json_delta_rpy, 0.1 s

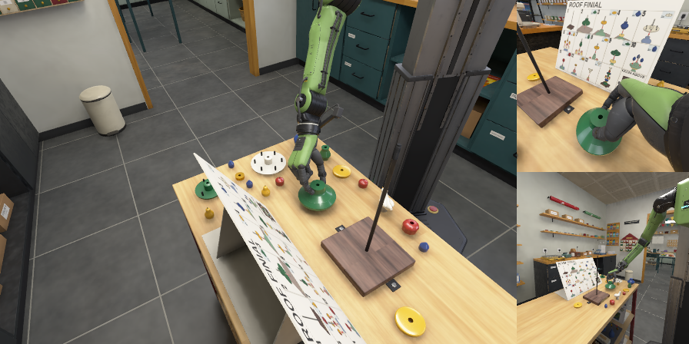R 256 -480 834, 37 33 -87, 66 -76 -1, 22, tips 15 20 124, 16 70 125, 6 45 63, -10 42 56. Camera 806 -619 1403, -74 -2 -67, 5 100 -8

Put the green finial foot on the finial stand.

{"arm": {"position": {"x": 12.5, "y": -1.6, "z": 14.2}, "rotation": {"roll": 0.5, "pitch": 0.8, "yaw": -2.1}, "grip": 0.07}}
